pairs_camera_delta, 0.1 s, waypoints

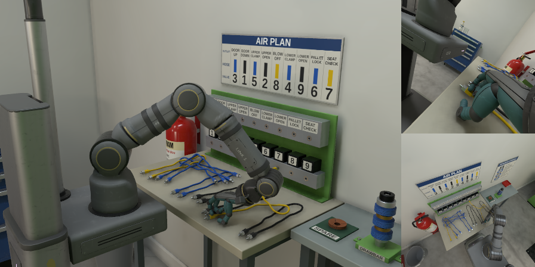R 42 257 1157, -39 90 21, -60 -42 68, 13, tips 14 22 90, 14 57 90, 5 37 62. Base. Camera 1426, 0 -96 -28

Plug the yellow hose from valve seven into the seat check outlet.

position x=+2 y=+7 z=-1 rotation rx=-0.3 ry=+0.1 rz=-0.1 grip=+1 index index_x=+0 index_y=+0 index_z=+1 middle middle_x=+0 middle_y=+0 middle_z=+1 | base forward=+0 left=+0 turn_left=+0.0
